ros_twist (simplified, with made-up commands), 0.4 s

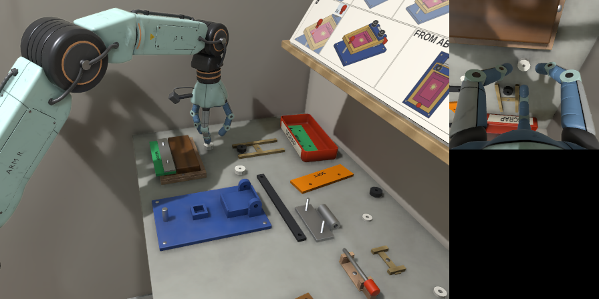R 560 174 48, 0 0 -100, 68 73 0, 45, tips 0 -31 146, 26 15 147, -26 15 147. Base. Camera 145 -558 523, 45 72 -53, 85 -53 0

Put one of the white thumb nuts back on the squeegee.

twist: {linear: {x: -0.014, y: 0.002, z: -0.061}, angular: {x: 0.00, y: 0.00, z: 0.00}}
gripper: {position: 0.045}
thumb: {thumb_x: 0.000, thumb_y: 0.000, thumb_z: 0.000}
index: {index_x: 0.000, index_y: 0.000, index_z: 0.000}
middle: {middle_x: 0.000, middle_y: 0.000, middle_z: 0.000}
cmd_vel: {linear: {x: 0.000, y: 0.000}, angular: {z: 0.000}}
